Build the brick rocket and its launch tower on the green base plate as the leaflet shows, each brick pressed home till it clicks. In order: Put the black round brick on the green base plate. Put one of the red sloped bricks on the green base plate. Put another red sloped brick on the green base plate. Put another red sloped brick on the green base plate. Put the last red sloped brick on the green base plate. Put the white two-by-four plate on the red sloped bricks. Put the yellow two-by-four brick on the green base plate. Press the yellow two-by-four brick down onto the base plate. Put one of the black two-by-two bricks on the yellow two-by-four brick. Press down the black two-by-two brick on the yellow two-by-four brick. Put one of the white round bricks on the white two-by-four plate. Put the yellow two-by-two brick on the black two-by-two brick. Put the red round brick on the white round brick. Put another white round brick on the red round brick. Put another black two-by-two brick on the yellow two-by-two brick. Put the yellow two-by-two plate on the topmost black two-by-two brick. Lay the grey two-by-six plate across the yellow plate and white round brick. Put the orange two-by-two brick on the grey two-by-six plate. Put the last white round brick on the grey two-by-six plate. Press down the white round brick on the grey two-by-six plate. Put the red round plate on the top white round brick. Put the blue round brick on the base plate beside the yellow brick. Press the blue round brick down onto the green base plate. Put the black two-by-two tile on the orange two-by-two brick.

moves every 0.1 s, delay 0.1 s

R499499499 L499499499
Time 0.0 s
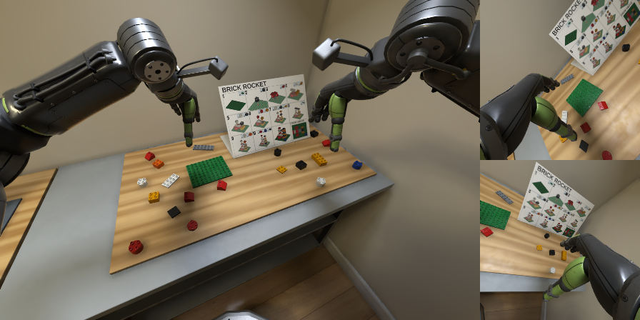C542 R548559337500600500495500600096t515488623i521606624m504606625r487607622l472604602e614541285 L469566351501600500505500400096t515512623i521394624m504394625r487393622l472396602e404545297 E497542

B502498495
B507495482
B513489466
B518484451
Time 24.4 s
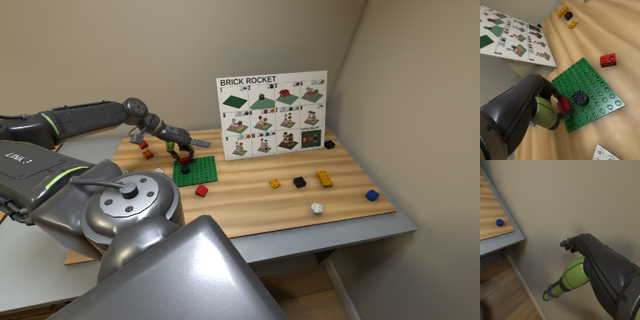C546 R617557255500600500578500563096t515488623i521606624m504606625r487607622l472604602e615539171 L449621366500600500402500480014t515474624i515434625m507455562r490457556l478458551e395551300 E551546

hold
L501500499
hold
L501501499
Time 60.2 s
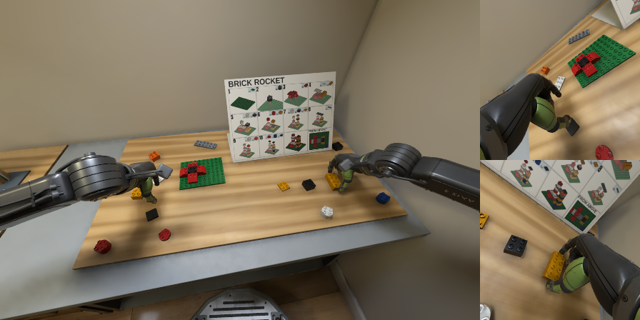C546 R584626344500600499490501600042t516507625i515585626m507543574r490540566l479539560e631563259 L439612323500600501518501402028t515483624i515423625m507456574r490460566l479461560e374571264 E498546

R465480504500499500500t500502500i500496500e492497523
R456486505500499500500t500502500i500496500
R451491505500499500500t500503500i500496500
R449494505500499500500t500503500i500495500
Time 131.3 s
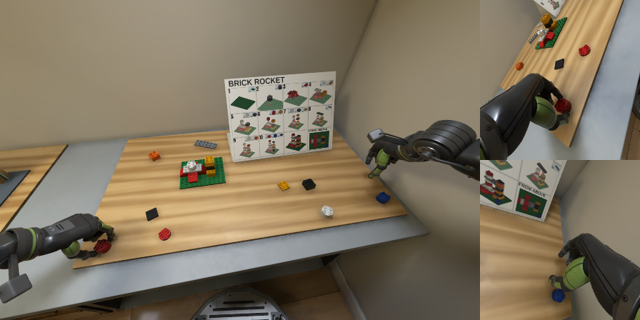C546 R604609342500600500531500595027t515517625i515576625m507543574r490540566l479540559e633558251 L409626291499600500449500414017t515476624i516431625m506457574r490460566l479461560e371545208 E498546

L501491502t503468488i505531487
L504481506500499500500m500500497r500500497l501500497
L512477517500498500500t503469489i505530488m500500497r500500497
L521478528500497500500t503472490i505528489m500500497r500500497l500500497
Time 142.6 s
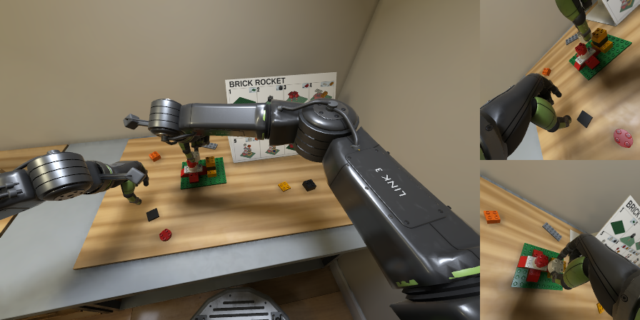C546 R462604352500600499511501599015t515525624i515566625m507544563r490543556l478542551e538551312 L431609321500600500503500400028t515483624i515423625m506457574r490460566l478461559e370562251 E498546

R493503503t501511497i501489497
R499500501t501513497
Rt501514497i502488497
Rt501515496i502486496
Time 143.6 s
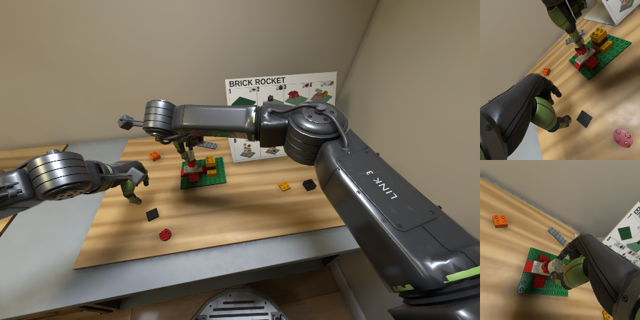C546 R459605354500600500509500600015t515525624i515566625m507544563r490543556l478542551e533551311 L431609321500600500503500400028t515483624i515423625m506457574r490460566l478461559e370561252 E498546

Rt501513497i502487497
hold
R500500499t501512497i502488497
R499503500
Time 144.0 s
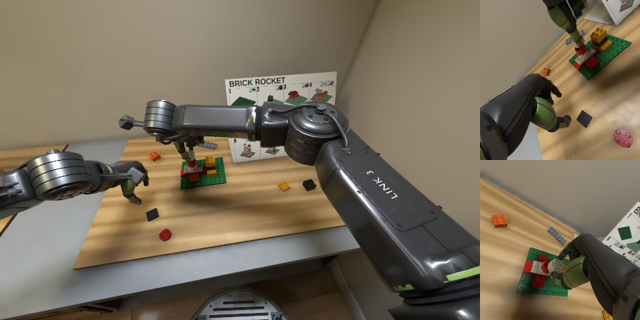C546 R459605354500600500509500600015t515525624i515566625m507544563r490543556l478542551e533551311 L431609321500600500503500400028t515483624i515423625m506457574r490460566l478461559e370561252 E498546

R499505502t501511498i502489497
R499506502t501510498
R500505501500501500500
R500503500i501490498
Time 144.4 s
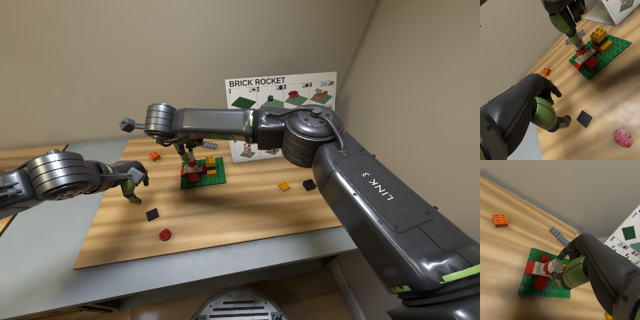C546 R458607355500600500509500600016t515525624i515566625m507544563r490543556l478542551e532553311 L431609321500600500503500400028t515483624i515423625m506457574r490460566l478461559e370561251 E498546

R501501500
R502501500e500506500
R502501500e501508500
Rt501509498i501491497e500508500
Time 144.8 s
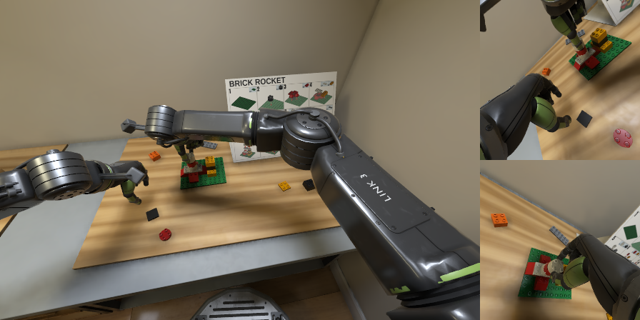C546 R459608355500600500510500600016t515525624i515566626m507544563r490543556l478542551e532554311 L431608321500600500503500400028t515483624i515423625m506457574r490460566l478461559e370561252 E498546

R502501500i501492498
Rt501508499
Rt501511498i502491498r500500501
Rt501514497i502488497
Rt501513497
R501502499t502522494i503480493m500500501r500499500l501499501
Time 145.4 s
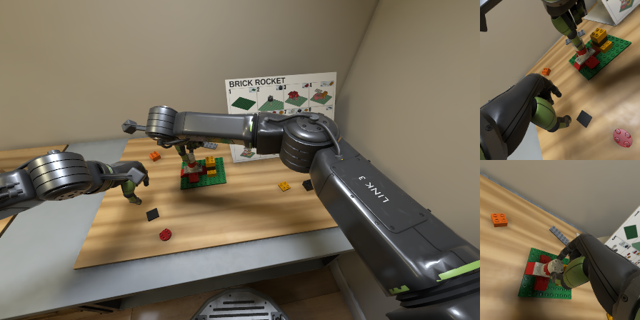C546 R459609355500600500510500600016t515524624i515566625m507544563r490543556l478542551e532556311 L431609321500600500503500400028t515483624i515423625m506457574r490460566l478461559e370562252 E498546

R501505499t503533488i505470487
R501507498t504537485i506466484
R502509498r500500499l500501500
R501512498m500501499
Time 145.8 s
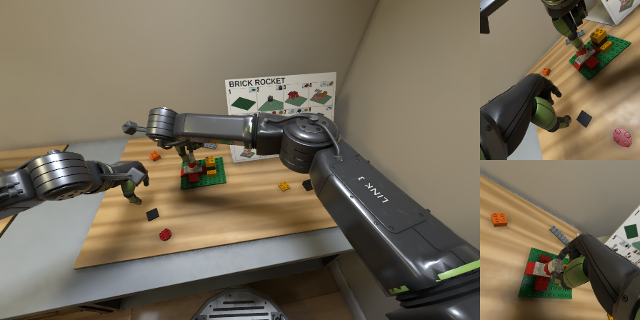C546 R459610355500600500510500600014t515526624i516565625m507544564r490542557l479541552e532557311 L431609321500600500503500400028t515483624i515423625m506457574r490460566l478461559e370562252 E498546

R501512497r500501499l500501499
R501513497
hold
hold
R501507500t501518495i502481494
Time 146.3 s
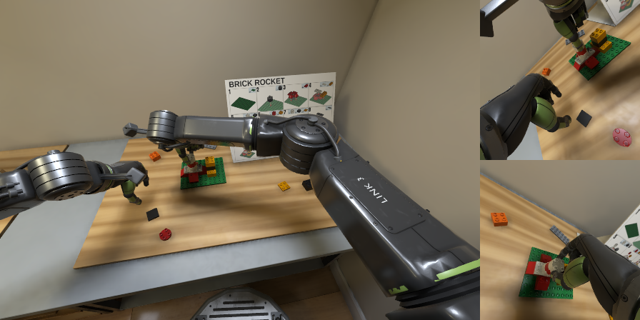C546 R458610355499600501510499600014t515527624i516566625m507545563r490543556l478542551e532557312 L431609321500600500503500400028t515483624i515423625m506457574r490460566l478461559e369562252 E498546

R501501501t500499500i500499500
R501500500t500498500i500502500
R501499500t501497500i501505500
Rt500492500i500510500m500499503r500499502l500499501
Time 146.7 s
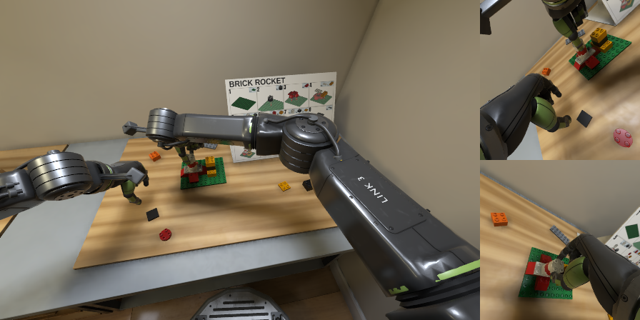C546 R459610355500600500510500600018t515524624i515567625m507545563r490543556l478542551e532557311 L431609321500600500503500400028t515483624i515423625m506457574r490460566l478461559e370562252 E498546

R501495499t500492500i500509500m500499506r500496504l501497503
R502486498t500495500i500505500r500499505l500499504
R505477498500499500500t500499500i500501500m499500506r500499503l500499503
R522481496500497500500m499500505r500500502l500499506
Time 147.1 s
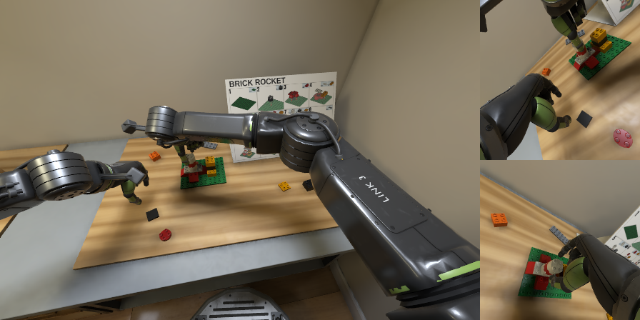C546 R459608355500600500510500600029t515516624i516577625m507544568r490540559l479540553e532555311 L431609321500600500503500400028t515483624i515423625m506457574r490460566l478461559e370562251 E498546

R540491493500495500500m500499505r500501504e546497510
R550499492500495501500t500501500m500499503r500500504e554504509
R552504492499494500500
R552506492499494500500
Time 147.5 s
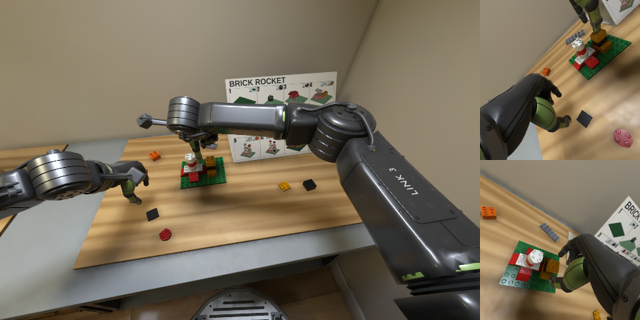C546 R473603353499600500504500600028t515517624i516576625m506543574r490541564l478539559e549553314 L431609321500600500503500400028t515483624i515423625m506457574r490460566l478461559e370562252 E498546

R551507492500494500500r500499501
R551506492500494499500
R552506491500494499500r500500501
R551507492499494500500
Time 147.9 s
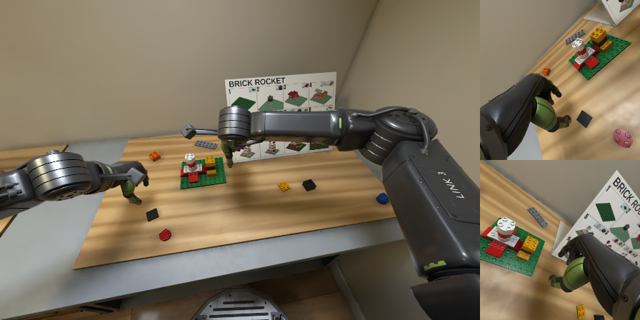C546 R496606350500600500494500600027t515517624i516576625m506543574r490540565l478539559e574555312 L431609321500600500503500400028t515483624i515423625m506457574r490460566l478461559e369562251 E498546

R551507492499494500500
R551506492500494500500
R550506492500494500500
R551506492500494500500
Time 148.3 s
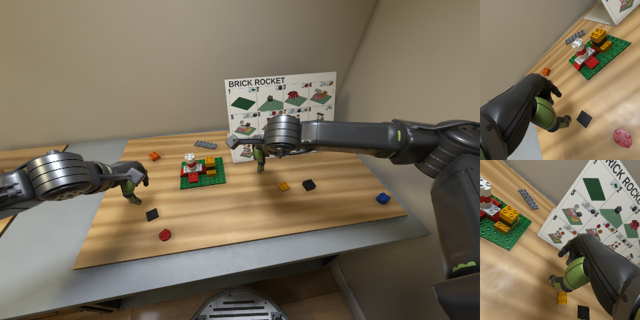C546 R518609346500600500485500599027t515517624i516576625m506543574r490540566l478539559e597556303 L431609321500600500503500400028t515483624i515423625m506457574r490460566l478461559e369561251 E498546

R550506492500494500500
R551507493500494500500
R550507493500494500500
R547507492500495500500
